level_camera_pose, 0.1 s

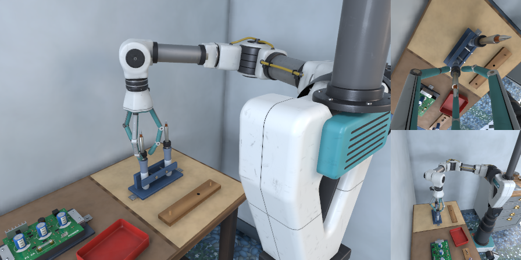R -158 421 703, -1 100 0, 82 1 -58, 34, tips 0 -23 199, 20 11 199, -20 12 199. Base. Camera 564, 0 44 90, 100 -1 0
R460605426499600500582501442034t500500500i500500500m500500500 B500500500

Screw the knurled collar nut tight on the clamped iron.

R460605426499600499600501503034i500501500m500500501
